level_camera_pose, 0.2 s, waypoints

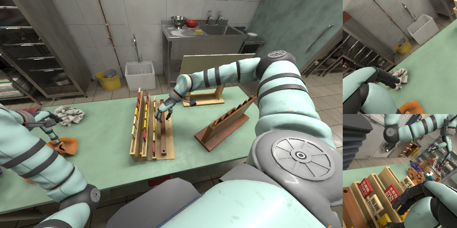R -18 454 342, -9 99 -13, -89 -13 -44, 22, tips 12 22 104, 20 56 105, 5 57 105. L -390 367 216, 0 100 0, 48 0 -88, 81, tips 13 10 103, 18 -89 104, 3 -90 105. Base. Head -29 46. Camera 605, 3 77 64, 100 -4 0
R495613335491599487411487456022t500500500i500500500m500500500 L403592304500600500548500412081t500500500i500500500m500500500 B500500500 E500500

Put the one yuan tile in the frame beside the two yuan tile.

R486622336486599495403485481022i500499500
